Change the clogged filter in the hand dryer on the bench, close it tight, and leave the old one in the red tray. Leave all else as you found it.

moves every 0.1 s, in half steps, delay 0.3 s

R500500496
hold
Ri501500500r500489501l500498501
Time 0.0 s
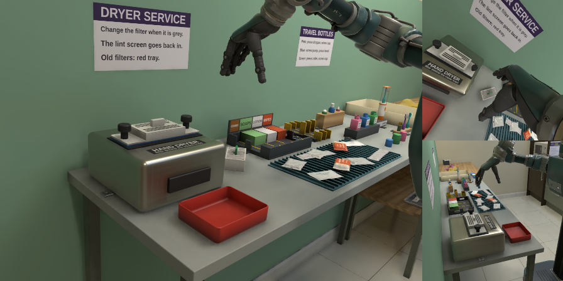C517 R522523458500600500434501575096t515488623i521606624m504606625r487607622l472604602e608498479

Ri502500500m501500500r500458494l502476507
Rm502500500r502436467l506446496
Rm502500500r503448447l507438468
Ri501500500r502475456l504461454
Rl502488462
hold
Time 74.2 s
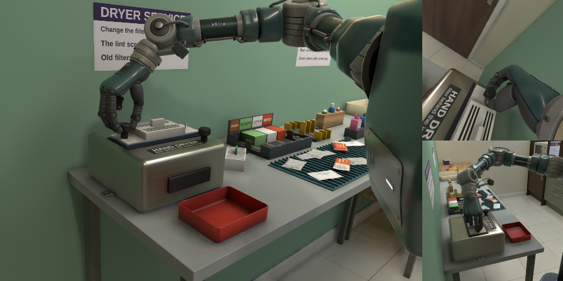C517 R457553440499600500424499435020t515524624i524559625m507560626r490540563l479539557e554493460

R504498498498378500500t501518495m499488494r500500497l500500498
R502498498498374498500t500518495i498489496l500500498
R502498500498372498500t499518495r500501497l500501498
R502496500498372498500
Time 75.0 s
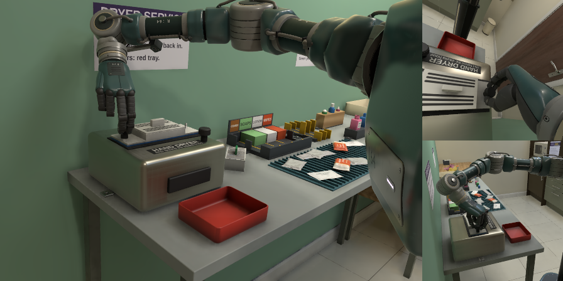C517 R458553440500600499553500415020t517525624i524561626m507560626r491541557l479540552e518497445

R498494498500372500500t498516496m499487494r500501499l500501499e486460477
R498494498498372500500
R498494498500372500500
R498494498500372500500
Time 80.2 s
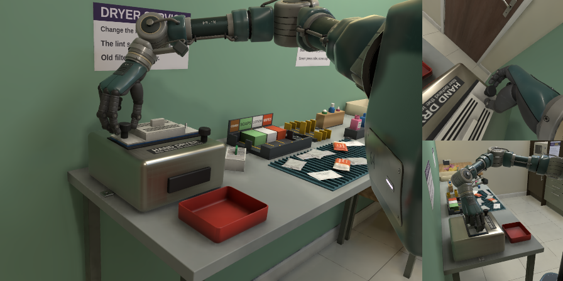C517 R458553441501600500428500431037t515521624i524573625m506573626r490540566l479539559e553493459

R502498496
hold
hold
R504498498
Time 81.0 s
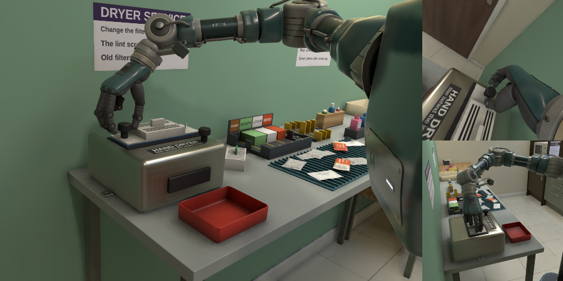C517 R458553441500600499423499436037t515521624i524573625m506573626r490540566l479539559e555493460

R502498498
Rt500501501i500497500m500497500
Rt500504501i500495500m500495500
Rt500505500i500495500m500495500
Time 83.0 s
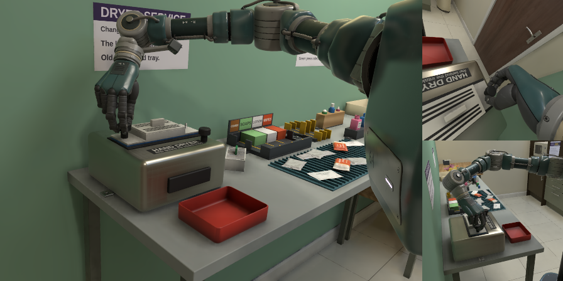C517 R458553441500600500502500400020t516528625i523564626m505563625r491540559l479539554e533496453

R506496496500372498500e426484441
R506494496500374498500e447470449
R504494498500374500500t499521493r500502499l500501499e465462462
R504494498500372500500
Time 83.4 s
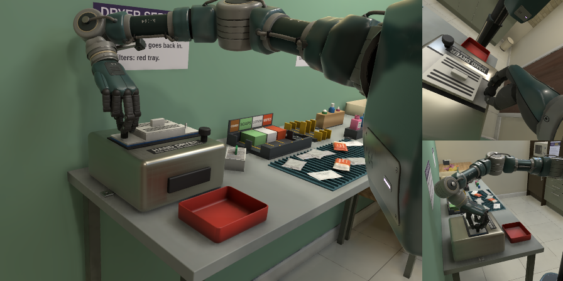C517 R458553440499600499579500438020t516528625i523564626m505562625r490541557l478541551e515495442

R504494498500372500500
R504494500500372500500e520462507
R504492500500372500500
R504492500500372500500
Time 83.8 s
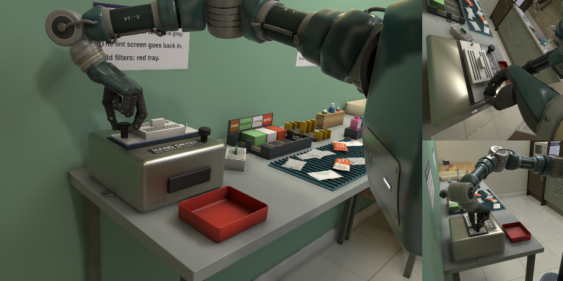C517 R458553440500600499598500521020t516528625i523564626m505562625r490542556l478542551e513488438

R502492500500372502500t497520493i499489496m501491496
R502492500500372502500
R502494498500372502500e590512556
R500492498500372502500e602534561
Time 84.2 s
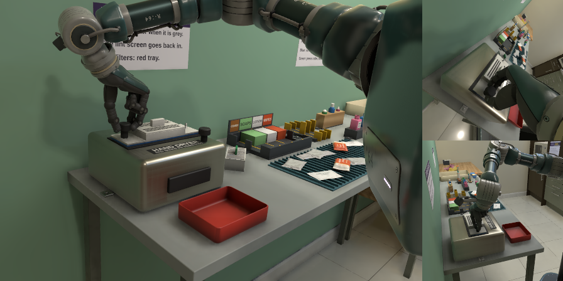C517 R459553441501600499536501593020t515528624i524564625m506563626r490542556l478542551e522482443

R500492496498372502500e614554563
R500492496498372504500e620558554
R502492496500378504500
R502492496500384504500
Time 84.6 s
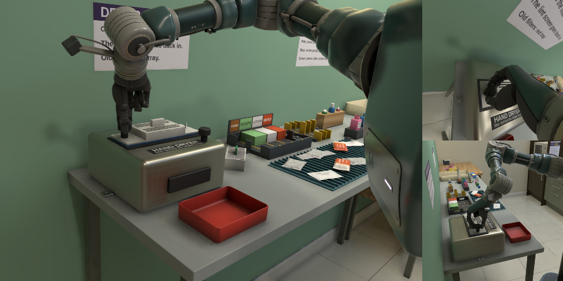C517 R459553441502600499451502587020t514528624i524563625m507563626r490542556l478542551e541487455

R500492496500406502500
R500490498498446504500t501520494i498490497
R500492496500480504500
hold
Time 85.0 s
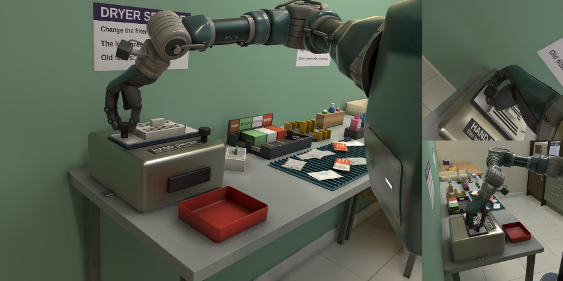C517 R459553441501600500408501538020t514528624i524563625m507563626r490542556l478542551e558496461

hold
R500492496498502502500t500518495i498491497m499491496
R502492496498504500500t500507498i499496499m500496498
Rt500499500i500501500m500501500
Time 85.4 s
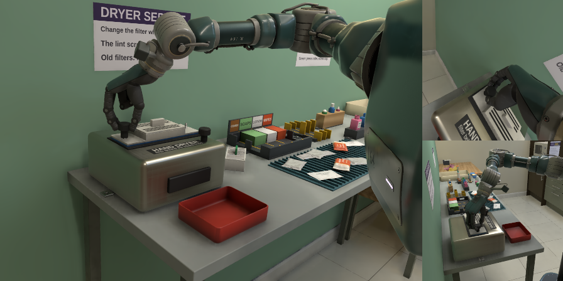C517 R459553441500600501405500530020t514528624i524563625m507563626r490542556l478542551e560497461

Ri500501500
Rt500499500i500502500m500502500
R502498498502508500500t500499500i500502500m500502500
R502500498502542500500t500496500i500505500m500505500e480506499
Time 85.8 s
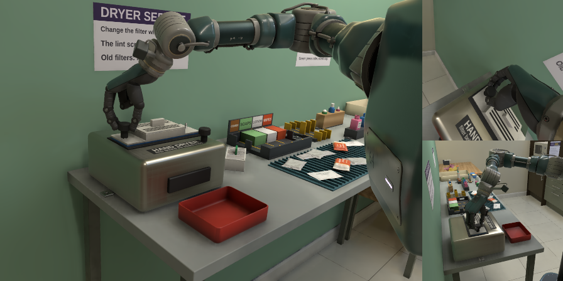C517 R458552441500600500405500532024t514526625i524565625m507565626r490542556l478542551e560496461

R502502498500582500500t501493500i500507500m500508500r500498503l500499501
R502502498500610502500t501495500m500506500r500498506l501498505
R500500498502620502500t501498500r500499505l500498504
R502500498502626500500r500500503l501499506e391476463
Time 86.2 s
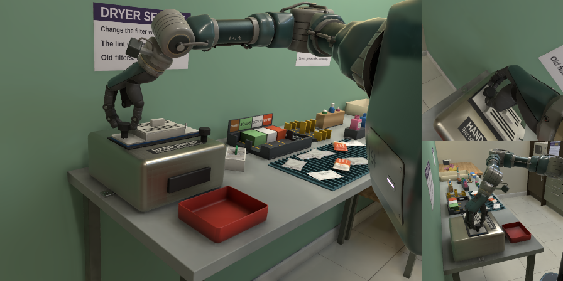C517 R459553441500600500417501556032t514522625i524570625m507570626r490542556l478542551e555497460

R504502498502628500500m500500499r500500502
R506502498502628500500r500500502l501500504e399486451
R506502498502626498500r500500502l500500502e406478444
R506502498502626498500r500500502e416468439
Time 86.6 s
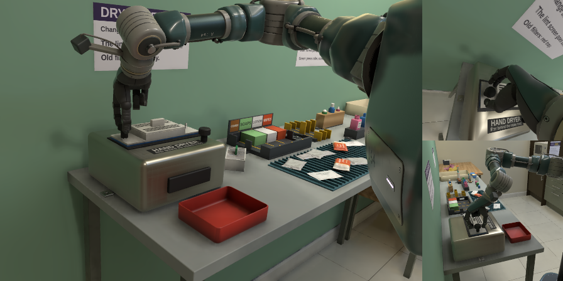C517 R459553441500600499488500599038t515520625i524573625m507573626r490541562l479539557e535492454

R504500498502628498500r500500502l500500501e428482445
R504498496502628498500r500500502e441494452
R504500496502626500500
R502498498502624500500e466520476
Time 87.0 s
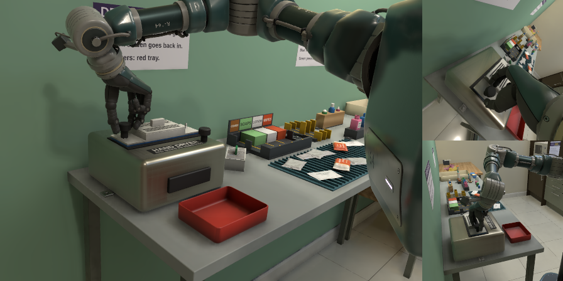C517 R459553441500600500569500572038t515520625i524573625m507573625r490541564l478539559e518488443

R502500498502624500500
R502498496502626500500
R504502496502626500500e515524519
R502500498502626502500
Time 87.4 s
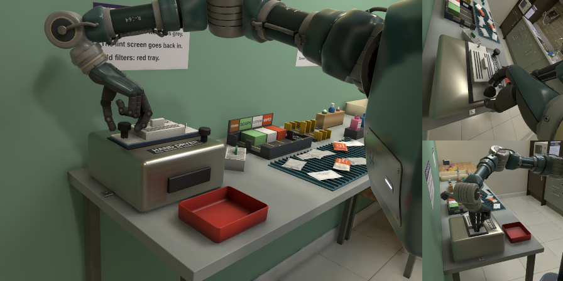C517 R458553440500600500598500482038t515520625i524573625m507573625r490541566l479539560e511491438

R502498498502626502500
R502496498502626502500
R502498498502626502500
R502498496504626502500
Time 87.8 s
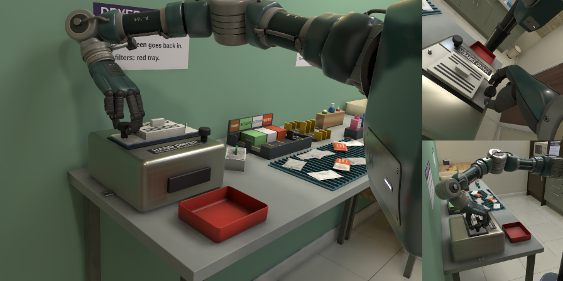C517 R458553440500600500558500419038t515520625i524573625m507573625r490541566l479539560e518494444

R502498496504626504500
R502498496504622504500
R502498496502614504500
R502498494500590504500e577496517
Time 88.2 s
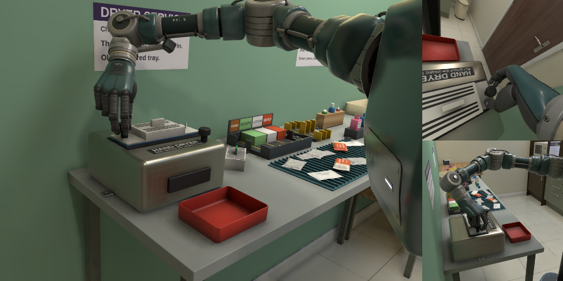C517 R458553441501600500475501403038t515520625i524573625m507573625r490541566l479539560e539493456

R502496494500550504500
hold
hold
hold
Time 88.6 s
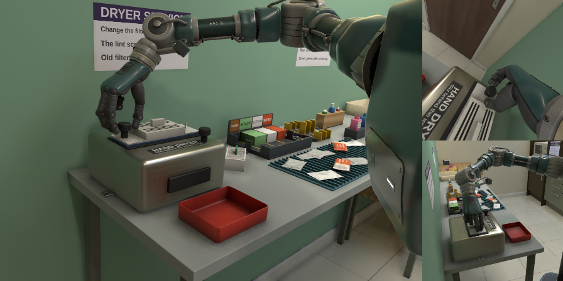C517 R458553441500600499423500437037t515520625i524573625m507573625r490541566l479539560e555493460

hold
hold
R502498496t500506500i500495500m500496500
hold
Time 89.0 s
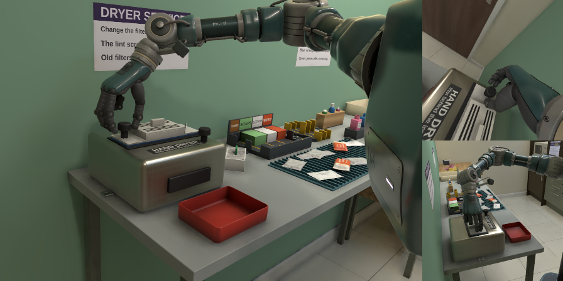C517 R458553441500600499423500437037t515520625i524573625m507573625r490541566l479539560e555493460

Ri500495500m500496500
Rt500505500i500494500m500496500
Rt500500499i500495500m500496501
Rt500499500i500494500m500496501
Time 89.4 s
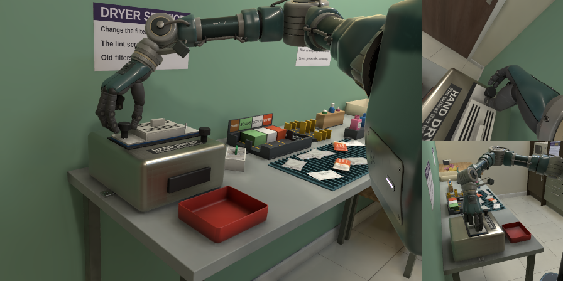C517 R458553441500600500423500436028t515525625i524568625m507569625r490541566l479539560e555493460

Ri500494500m500495500
Ri500499500m500494500
Rm500494500
Rt500505499i499496499m500498499
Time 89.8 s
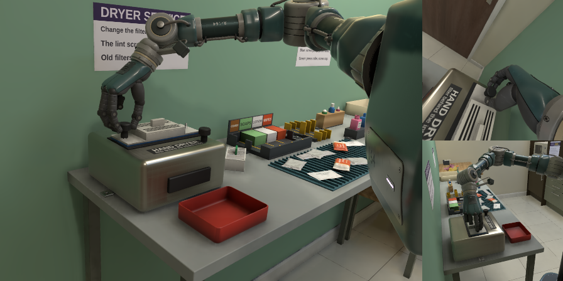C517 R458553441500600500423500436024t515524625i524562626m507564626r490541566l479539560e555493460

Rt501513497i499492498m499496497r500500498l500500498
Rt502520495i498489497m499493496r500500497
R502498498500480500500t501516496i498491497l501500497e486510499
R502498500500440500500r500500497e456524495
R502498500500402498500r500500497l501501498
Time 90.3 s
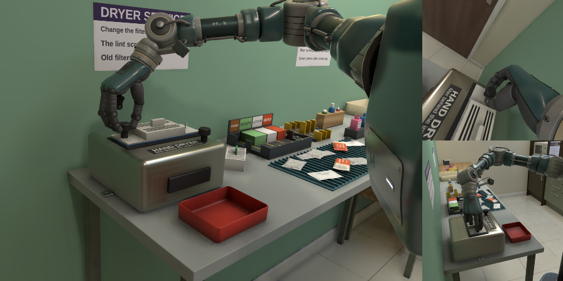C517 R458553441500600500423500436021t515526624i524561626m506563625r490541565l478539559e555493460

R502498498498380498500t501516496i498489497m500492497l501500498
R502498498498374500500t501517495i498487496m500490496r500500497l500500498
R502498498498372500500t501519495l500500498
R504496498498372498500t500519494r500501497l500500498e384500438
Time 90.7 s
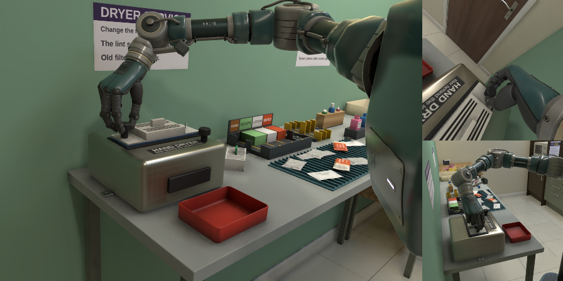C517 R458553441500600500469500405020t515527624i524562626m506563625r490541561l479540556e542496457

R502496498498372498500l500501498
R502496498498372498500l500501498
R504496496500372498500r499501498e434480444
R502496496500372498500e455462451
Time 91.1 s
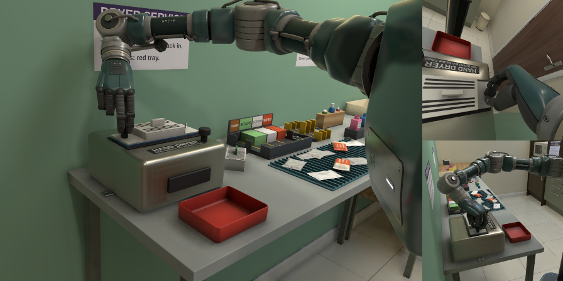C517 R458553440500600499544500410020t515527624i524562626m506562625r491541558l479540553e520496446

R502494498500372500500
R502494498500372500500r500501499l500501499
R502494498500372500500e514462501
R502494498500372500500
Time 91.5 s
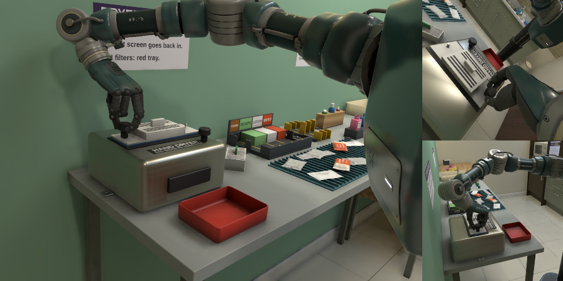C517 R459553440500600499599500488020t515527624i524561626m506562625r490542556l478541552e512490438

R502494496500370500500
R502494496500370500500
R502492496500372500500
R502492496500372500500
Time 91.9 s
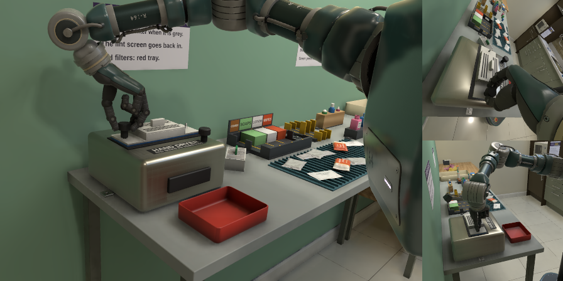C517 R459553441500600500573500569020t515527624i524561626m506562625r490543556l478542551e517484441

R502494496500372500500e596524560
R502494494500372500500
R502494494498372500500e614560559
R502492494500374500500
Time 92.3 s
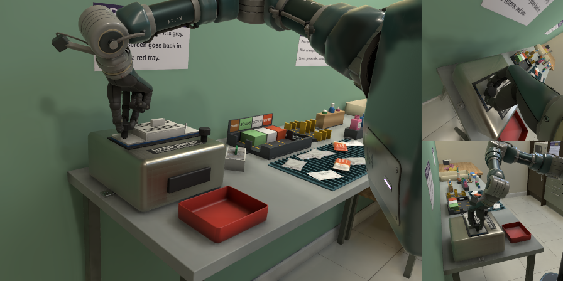C517 R459553441501600500504500600020t516527624i524562626m506562626r490543555l478542551e533483450

R502494496500380502500
R502492496500390502500t499519494i497487495
R502492496498424502500
hold
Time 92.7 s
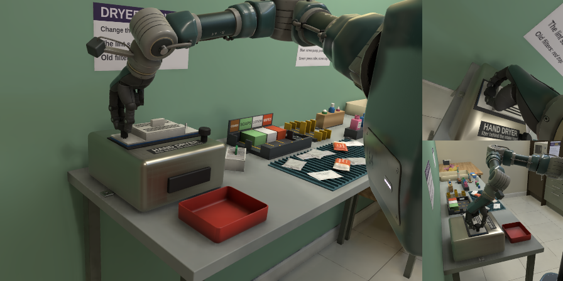C517 R458553441501600500420501560020t516527624i524562626m506562626r490543555l478542551e553493460

R502492496500492502500
hold
hold
R504492498500502502500t500511497i499492497m500494497
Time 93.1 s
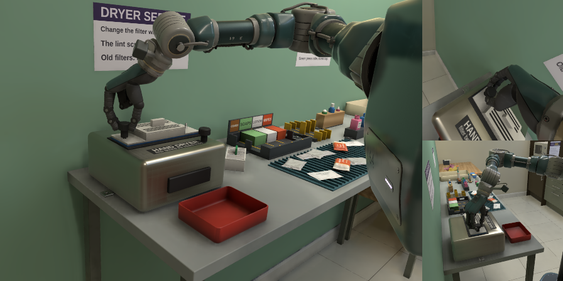C517 R458553441501600500405501531020t515527624i524562626m506562626r490543555l478542551e560497461

R504492498500504502500t500502500i500499500m500499500
Rt500499500i500501500m500501500
Rt500498500i499501500m500501500
R502494496500500500500t500498499i499501499m500501499
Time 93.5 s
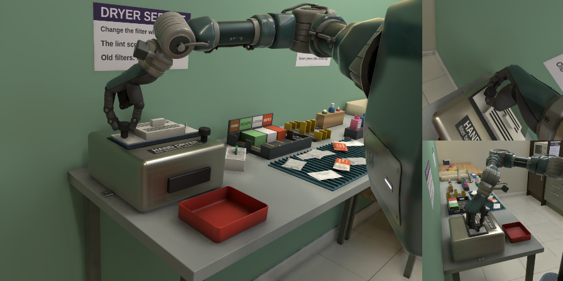C517 R458553441500600500405500532021t515527624i524563626m506563626r490543555l478542551e560497461

R500496496500506500500t500497499i499501499m500502499
R500498498500542500500t500493500i500509499m500508499r500499502l500499502e476502498
R502500498500582500500t500495501i500510500m500509500r500499504l500499503
R502502496500610502500t500498501i500507500m500506500r500498508l501498506
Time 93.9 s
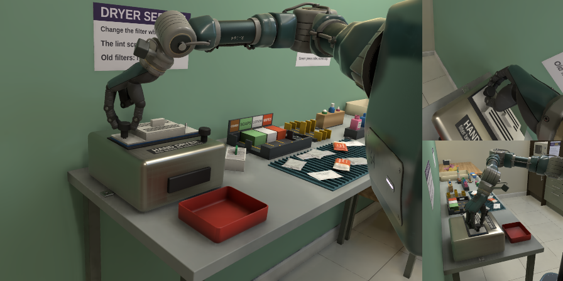C517 R459552441500600500407500536027t515524623i524566626m506566625r490543556l478542551e560496461

R500500496502622502500i500501500l500499504
R502500498502626500500r500499503l500500503
R502500498502626500500r500500502l500500502e391480455
R504500498502628500500r500500502
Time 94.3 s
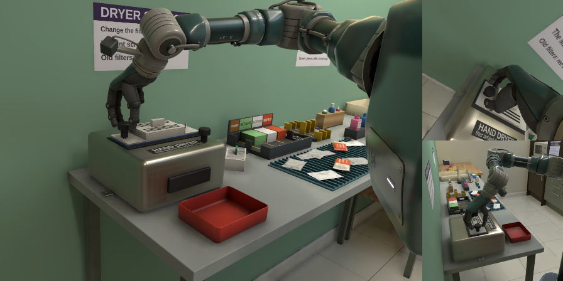C517 R459553441500600499457501590038t515520625i524574625m506574625r490540563l478540556e546494458

R504500498502628498500m500499500e406478444
R504502496502628498500r500500502l501500501e416470439
R504496498502626498500e428478445
R504498496502626498500e439496452
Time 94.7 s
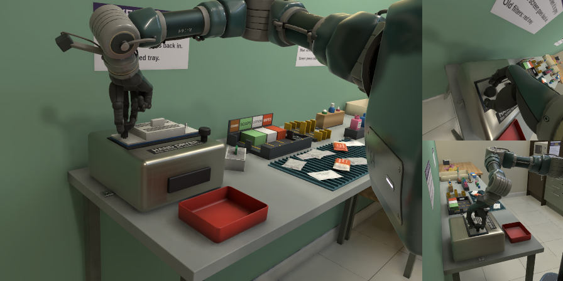C517 R459553441500600499531501595038t515521625i524573625m506573625r490540565l478540558e525491448

R504500498502626500500l500499501
R502498498504626500500e468520476
R502498498502626500500
R502498496502626500500e494522500
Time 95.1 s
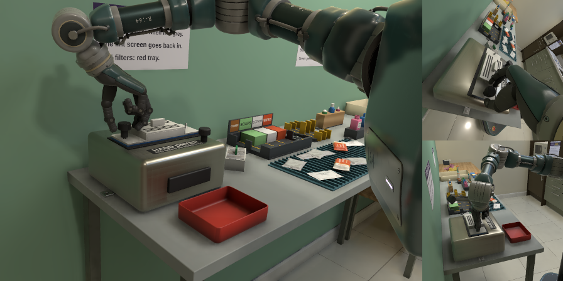C517 R459553440500600500597500525037t515521625i524573625m506573625r490540566l479539559e514488439

R502502496502626500500
R502500496502626502500
R502500498502626502500
R504498498502626502500
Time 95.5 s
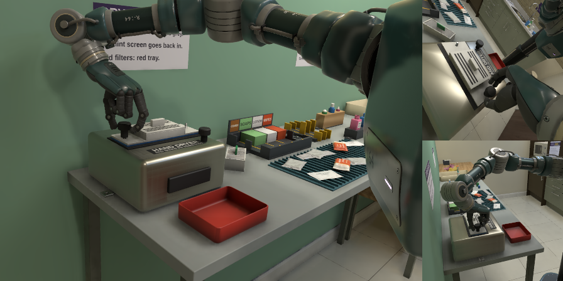C517 R458553440500600500587500451037t515521625i524573625m506573625r490540566l479539560e513492439

R502496498502626502500
R502496496504626502500
R502498496504626504500
R502498496502620504500
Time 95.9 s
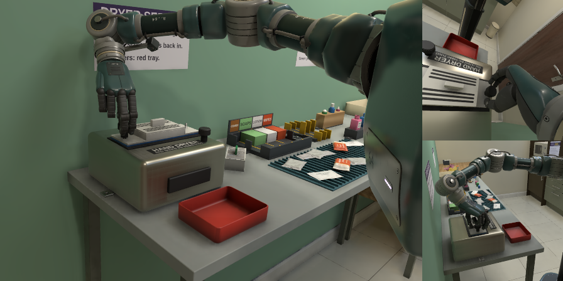C517 R458553441501600500517500402037t515521625i524573625m506573625r490540566l479539560e528494450

R502498496502614504500e604494527
R500498494502592504500
R499496492500550504500
R502498494500516502500
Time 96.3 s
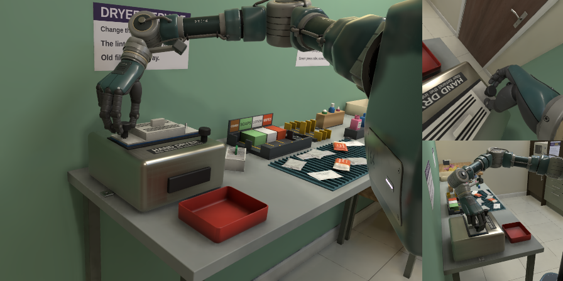C517 R458553441501600500438501421037t515521625i524573625m506573625r490540566l479539560e550493459

hold
hold
Rt500503500i500498500m500498500
Rt500505500i500495500m500495500
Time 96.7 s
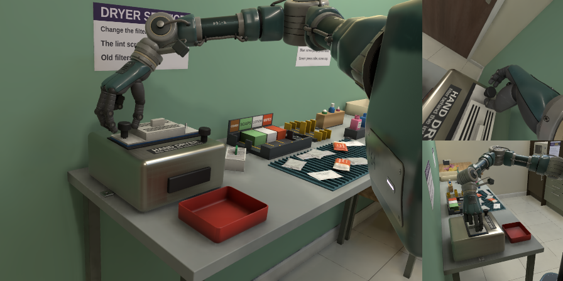C517 R458553441500600499422500437037t515521625i524573625m506573625r490540566l479539560e555492460

Rt500505500i500495500m500495500
Rt500505500i500495500m500495500
Rt500500499i500495500m500495500
Rt500499500i500495500m500495500
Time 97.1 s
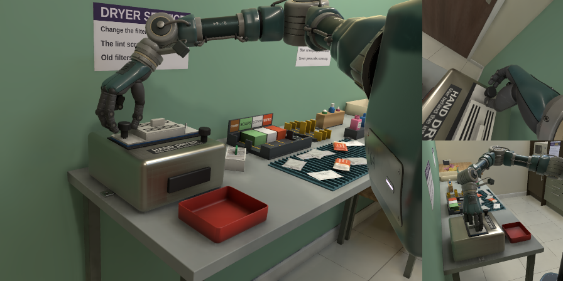C517 R458553441500600500422500437028t515525625i524568625m506568625r490540566l479539560e555492460

Rt500499500i500495500m500495500
Ri500495500m500499500
R502498498i500494500
Rt500504499i500498499m500498499
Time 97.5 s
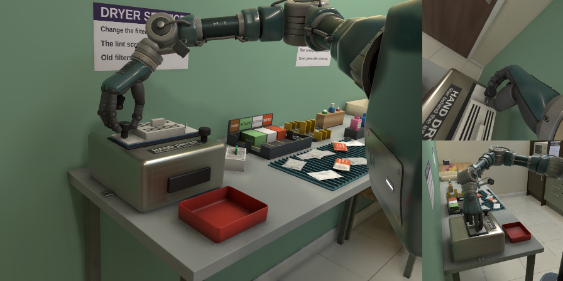C517 R458553441500600500422500437025t515524624i524563626m506564626r490540566l479539560e555492460

Rt501511498i499495498m500494498r500500498l500500499
Rt501517496i498493497m500491497r500500497l501500497
R502498498500496502500t501515497
R502498498500460500500r500500497l501501497e476524500
R502498500500418498500r500500497l501501497
